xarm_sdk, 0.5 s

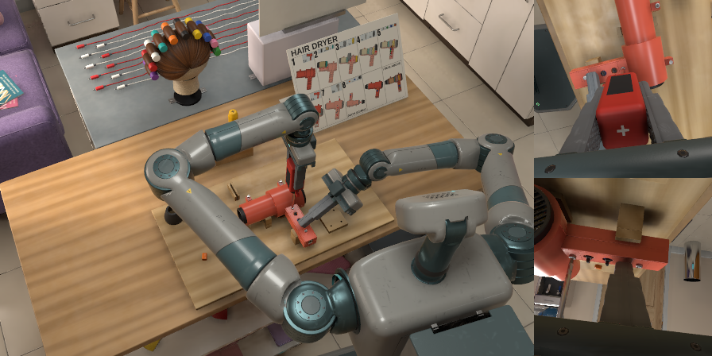R 445 103 94, -13 81 -58, -99 -16 0, 0. L 509 115 231, 0 1 -100, 100 5 0, 42. Base. Camera -367 462 1502, 57 -17 -80, -29 -96 0
right.set_servo_cartesian([445.5, 102.9, 94.4, -179.7, 54.7, -80.7])
right.set_gripper_position(0)
left.set_servo_cartesian([509.1, 115.1, 230.7, 179.9, -0.5, 92.7])
left.set_gripper_position(278)
base.move(0.0, 0.0, 0.0)

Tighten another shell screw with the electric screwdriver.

right.set_servo_cartesian([445.7, 102.5, 90.9, -180.0, 54.2, -80.9])
left.set_servo_cartesian([509.5, 114.5, 224.4, 180.1, 0.0, 92.8])
left.set_gripper_position(211)
